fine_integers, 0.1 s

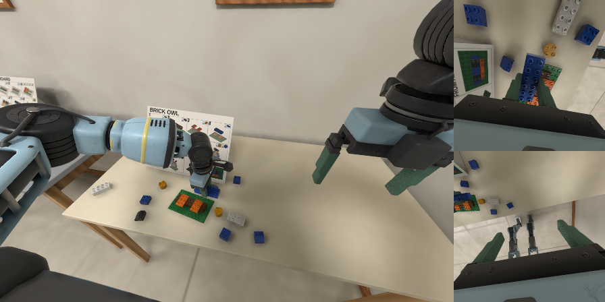R 397 -171 359, 0 0 -100, 0 -100 0, 110. L 513 157 83, 1 -1 -100, -99 11 -1, 30. Base. Camera 193 16 569, 74 14 -65, 19 -98 0
39706,-17079,35936,-31407,-20,7,11000,51274,15686,8292,-20960,23366,-205,3036,0,0,0

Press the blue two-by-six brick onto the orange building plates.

39736,-17095,35907,-31417,-21,11,11000,49131,20154,7453,-20302,23963,-124,2063,14,15,0
